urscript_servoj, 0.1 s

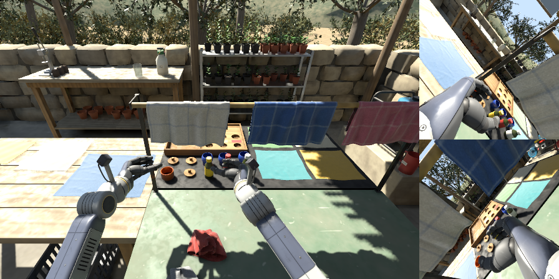R joints 18 35 -46 81 -6 -34 124, 689 -36 1058, 62 76 -16, 74 -65 -19, 50, tips 15 14 124, 21 80 125, 4 80 126, -13 80 121, -28 82 109. L joints 36 32 -38 84 35 -34 79, 688 194 1072, 63 -76 -16, -73 -65 20, 50, tips 15 -14 124, 21 -79 125, 4 -80 125, -13 -80 122, -28 -82 109. Torso joints 640. Base. Head 0 32. Camera 124 1 1523, 85 0 -53, 0 -100 0
servoj([0.3058, 0.6022, -0.8085, 1.4150, -0.0996, -0.5878, 2.1622]) # right
rq_move(121) # right
set_thumb([0.015, 0.014, 0.124]) # right
set_index([0.021, 0.080, 0.125]) # right
set_middle([0.004, 0.080, 0.126]) # right
set_ring([-0.013, 0.080, 0.121]) # right
set_little([-0.028, 0.082, 0.109]) # right
servoj([0.6260, 0.5619, -0.6633, 1.4637, 0.6100, -0.5938, 1.3866]) # left
rq_move(122) # left
set_thumb([0.015, -0.014, 0.124]) # left
set_index([0.021, -0.079, 0.125]) # left
set_middle([0.004, -0.080, 0.125]) # left
set_ring([-0.013, -0.080, 0.122]) # left
set_little([-0.028, -0.082, 0.109]) # left
set_torso([0.640])
set_base([0.000, 0.000, 0.0000])
set_head([0.0002, 0.5606])

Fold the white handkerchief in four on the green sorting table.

servoj([0.2559, 0.6279, -0.7717, 1.3704, -0.1513, -0.5782, 2.2075]) # right
set_little([-0.028, 0.081, 0.109]) # right
servoj([0.5844, 0.5840, -0.6411, 1.4278, 0.5696, -0.5627, 1.4235]) # left
set_ring([-0.013, -0.079, 0.122]) # left
set_little([-0.027, -0.082, 0.109]) # left
set_base([0.000, 0.000, 0.0001])
set_head([0.0002, 0.5630])
